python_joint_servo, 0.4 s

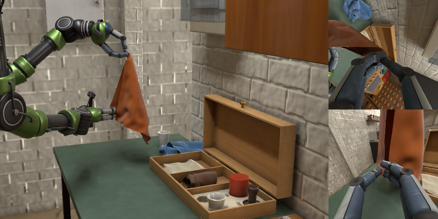R joints -44 -5 83 104 -29 -14, 474 186 211, 85 52 -9, 52 -85 0, 0, tips 0 -5 145, 12 2 147, -12 1 147. L joints 14 -11 138 59 -53 137, 528 174 432, 68 -39 -62, 54 -30 79, 0, tips 0 1 144, 12 -4 147, -12 -2 145. Torso joints 772. Base. Camera 101 -1365 586, 34 91 -23, 94 -35 0
right.servo_j([-0.763, -0.088, 1.456, 1.810, -0.500, -0.249])
right.gripper.move(0.000)
right.move_thumb(0.000, -0.005, 0.145)
right.move_index(0.012, 0.002, 0.147)
right.move_middle(-0.012, 0.001, 0.147)
left.servo_j([0.237, -0.187, 2.404, 1.030, -0.925, 2.388])
left.gripper.move(0.000)
left.move_thumb(0.000, 0.001, 0.144)
left.move_index(0.012, -0.004, 0.147)
left.move_middle(-0.012, -0.002, 0.145)
torso.move(0.772)
base.move(0.000, 0.000, 0.000)

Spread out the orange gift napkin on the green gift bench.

right.servo_j([-0.759, -0.097, 1.473, 1.767, -0.494, -0.215])
right.move_thumb(0.000, 0.019, 0.131)
right.move_index(0.012, -0.018, 0.136)
right.move_middle(-0.012, -0.019, 0.135)
left.servo_j([0.245, -0.184, 2.400, 1.038, -0.931, 2.379])
left.gripper.move(0.001)
left.move_thumb(0.000, -0.020, 0.131)
left.move_index(0.012, 0.015, 0.137)
left.move_middle(-0.012, 0.014, 0.137)
